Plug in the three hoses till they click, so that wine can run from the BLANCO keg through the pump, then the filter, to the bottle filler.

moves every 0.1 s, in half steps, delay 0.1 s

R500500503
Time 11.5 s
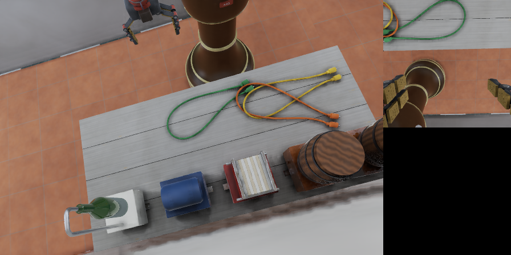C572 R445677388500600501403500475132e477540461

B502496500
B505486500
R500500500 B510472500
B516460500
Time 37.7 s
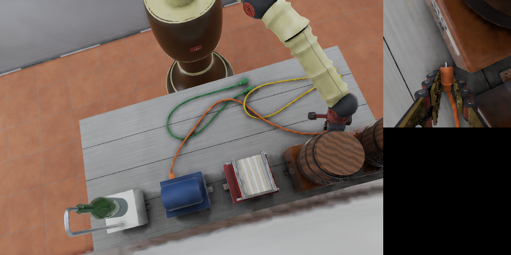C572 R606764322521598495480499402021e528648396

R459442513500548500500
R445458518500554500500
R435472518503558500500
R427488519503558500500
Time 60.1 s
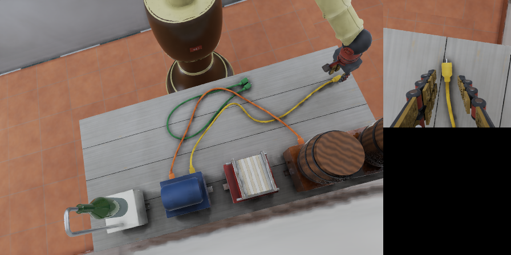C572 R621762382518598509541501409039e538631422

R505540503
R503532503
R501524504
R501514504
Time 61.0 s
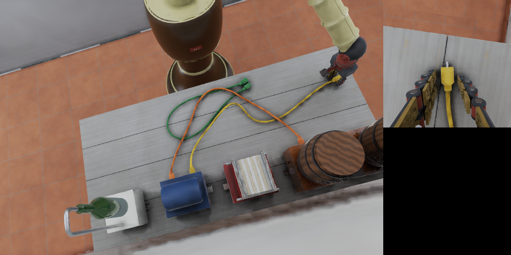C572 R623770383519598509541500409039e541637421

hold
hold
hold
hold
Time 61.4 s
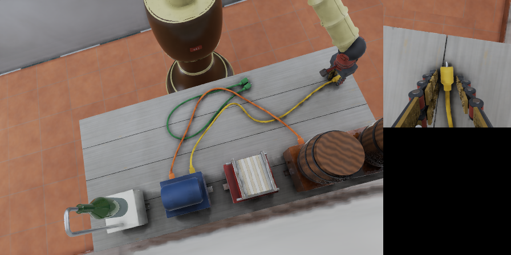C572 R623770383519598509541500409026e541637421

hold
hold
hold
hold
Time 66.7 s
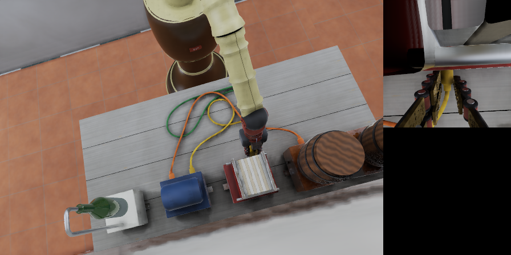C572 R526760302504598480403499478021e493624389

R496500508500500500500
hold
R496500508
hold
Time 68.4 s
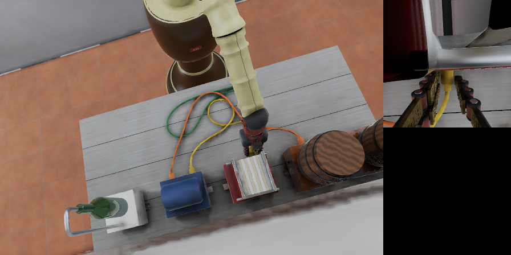C572 R526760302504598480403499478032e493624389

R496488508
R494474518502500499500
R492460531
R489454543502498499500
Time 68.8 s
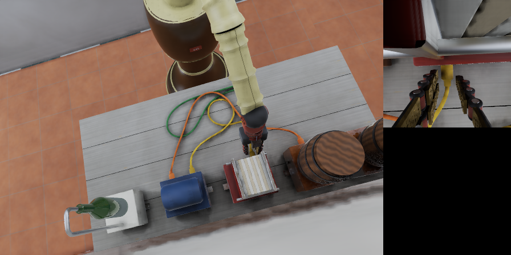C572 R525756305504598481403500478032e491619392

R491458555500486500500
R492470565500472500500
R491482570500460500500
R490488571502452499500
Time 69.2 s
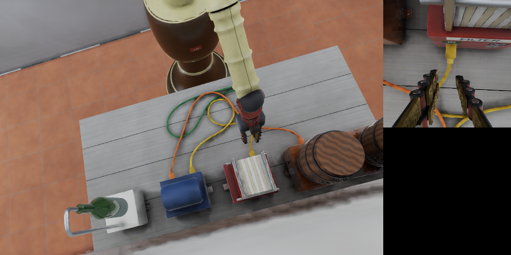C572 R524749317508598481408500461032e489609400

R490492571503448500500
R490494571501446502500
R492498575500446500500
R492498575502446499500
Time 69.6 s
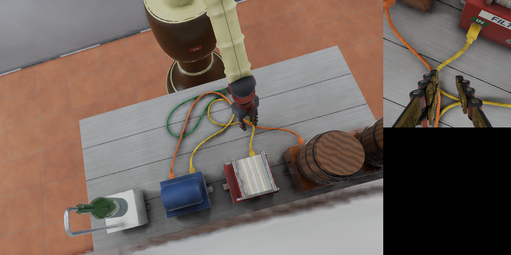C572 R522748332514598485429500430032e485602407

R489500574503446500500
R491500573503446500500
R492500575502446499500
R492502575502446499500
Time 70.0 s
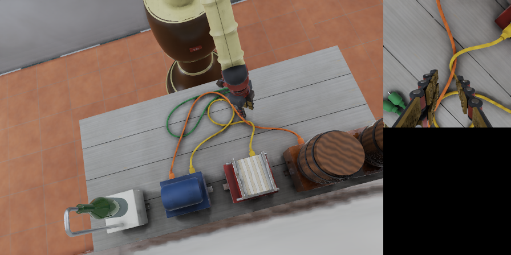C572 R521748347519598492461500408032e483599413

R489502574500446500500
R491504573500446500500
R492504575500448500500
R492506575502448499500
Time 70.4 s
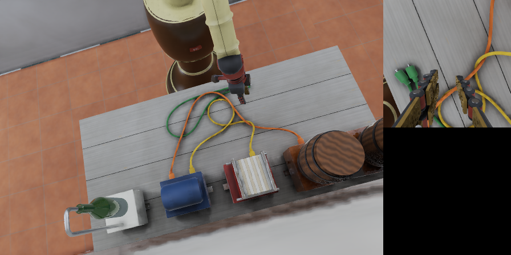C572 R520749362520598499498500400032e481596419

R492508575502446499500
R492512572502446499500
R494518570501448502500
R495524569501450502500
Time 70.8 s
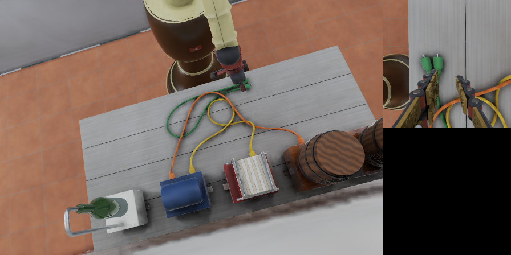C572 R518751377519598508535500406032e481596423

R499530558500460500500
R501534541502476499500
R501526523502488499500
R499514511
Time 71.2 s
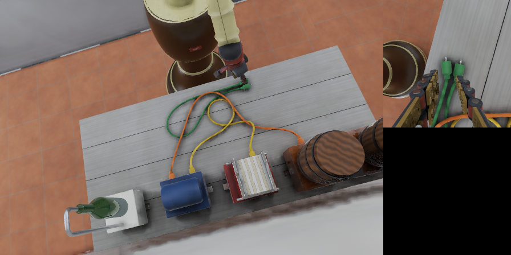C572 R519757386517598512554501416032e483599423

hold
hold
R501500502
R513508510495500504500
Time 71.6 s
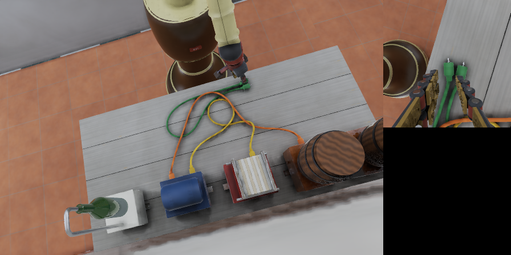C572 R519758386517598512554501416032e484599424

R528518518491500511500
R536528524489500517500
R535534523485500520500
R525538518489500515500
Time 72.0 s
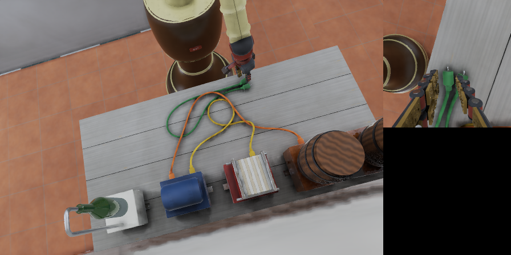C572 R526763390506600505554500416032e494601425

R515536511494500508500
R504532505
R498526501
R492514496
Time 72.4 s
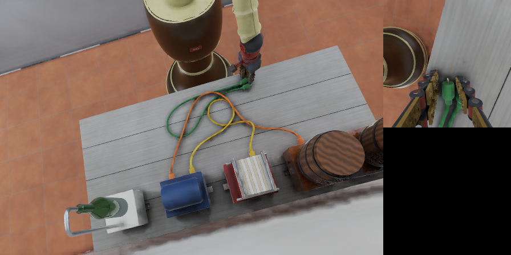C572 R528770391503600502554500416032e500605423

R485506494
R482500491
R482500491
R481500490
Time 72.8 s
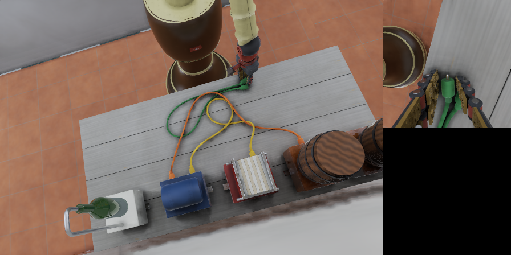C572 R525771390503600502554500416032e498606421

R481500490
R482500491
R484498493502500499500
R486498496505502493500
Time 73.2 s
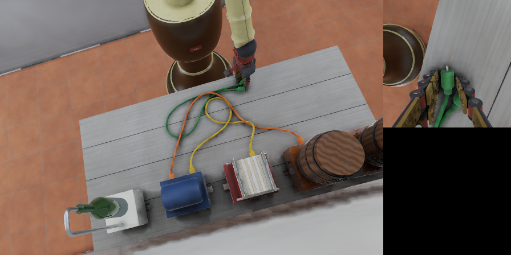C572 R522771388503600502554500416032e496606420

R490496498508500485500
R494496500512500480500
R499496498512500480500
R500498500508500485500
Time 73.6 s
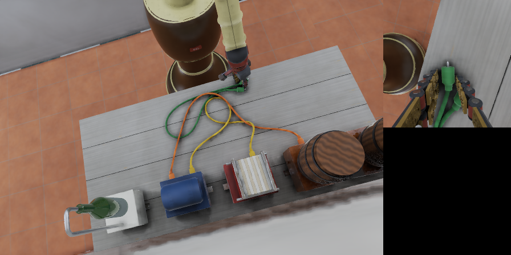C572 R521770387515598510554500416032e489607419

hold
R498498501
hold
R497500500500500500469
hold
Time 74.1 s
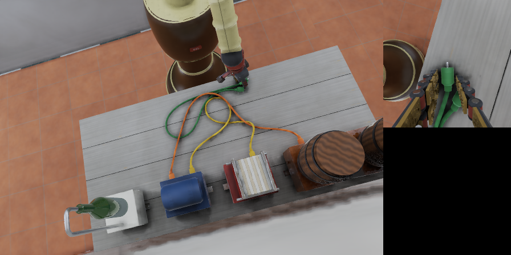C572 R521770387518598511554500416032e487608418

R498500501
hold
hold
hold
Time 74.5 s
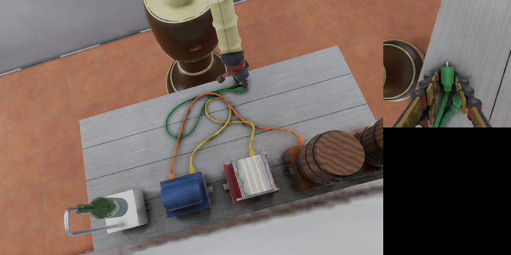C572 R521770387518598511554500416024e487608418

hold
hold
hold
hold
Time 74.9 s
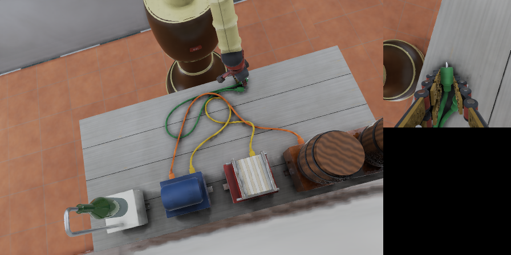C572 R521770387518598511554500416022e487608418

R498496501
R498480501
R497462500500504500500
R494442490500516500500
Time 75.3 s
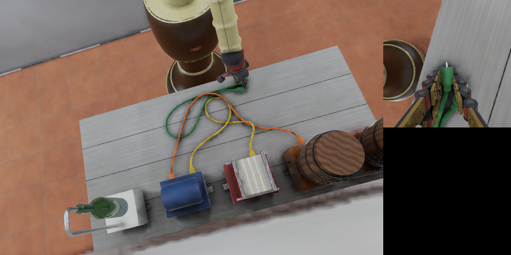C572 R521767387518598511553500415021e486605420

R489432478501530502500
R483436454501542502500
R474452438500548500500
R471472425500554500500
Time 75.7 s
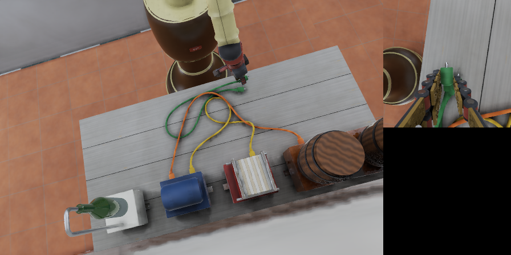C572 R519755380520598507532500405021e481597423

R469484419500554500500
R467496418498554501500
R467500418498554501500
R469502419498554501500
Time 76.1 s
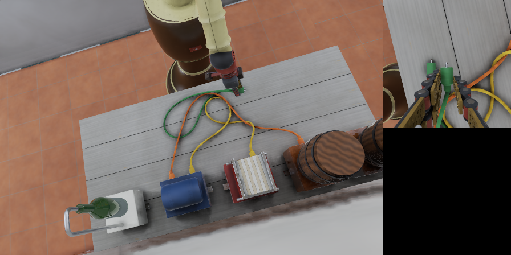C572 R512752364521598499494500400021e478597417

R469502419498554501500
R469504416497554500500
R472504417497554500500
R475506417498554501500
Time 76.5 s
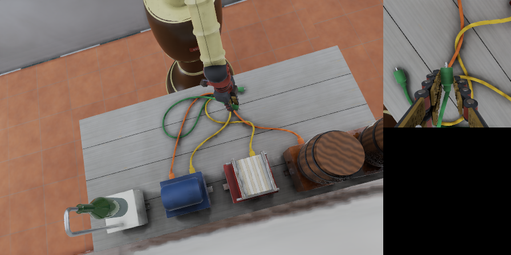C572 R506753346519598491457500410021e476600409

R477508417498556501500
R480510415497556500500
R483510415497554500500
R489510415497554500500
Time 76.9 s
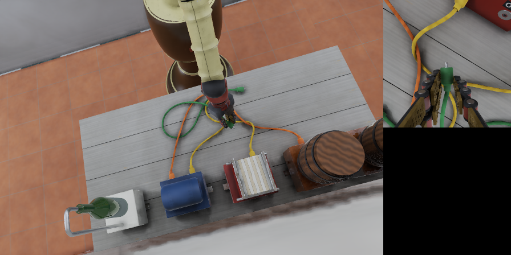C572 R501755329514598485425500433021e476605401

R495514416498554501500
R500518419498552501500
R504518424497546500500
R508514438497532500500
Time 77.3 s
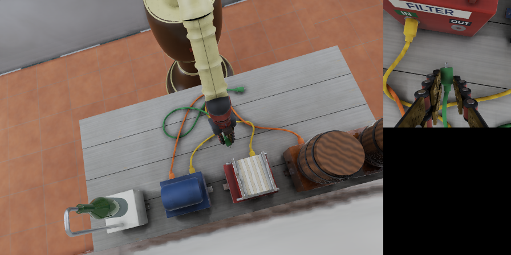C572 R500758311506598481406499465021e478614392

R508510457499516498500
R506506476499506498500
hold
hold
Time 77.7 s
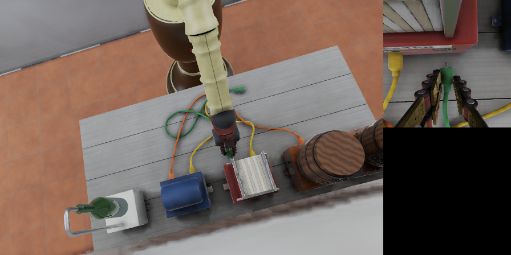C572 R502760303505598480403500477021e480618388

hold
R503498495
R506498485
R507498481
